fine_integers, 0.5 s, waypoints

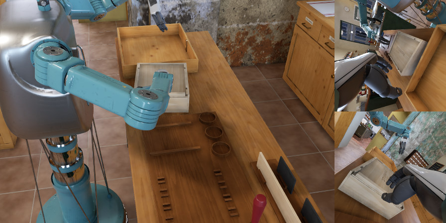R 428 -39 134, 10 35 -93, 32 87 37, 27, tips 15 26 124, 21 67 126, 4 67 125. L 542 324 242, 45 -14 -88, 28 96 0, 62, tips 15 -8 124, 21 -85 125, 4 -85 125. Base. Camera 117 -1172 924, 23 76 -61, 96 -28 0
42767,-3903,13358,5269,30009,5753,2655,1506,2582,12425,2099,6726,12573,400,6747,12534,54244,32441,24209,3756,26309,-998,6207,1506,-772,12377,2085,-8496,12523,379,-8462,12494,0,0,0

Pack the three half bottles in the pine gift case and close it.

40873,-10088,18681,5260,30041,5747,2614,1490,2635,12421,2097,6720,12571,403,6794,12531,54231,32424,24222,3756,26312,-986,6166,1493,-805,12377,2083,-8497,12522,381,-8443,12490,-3,-3,0
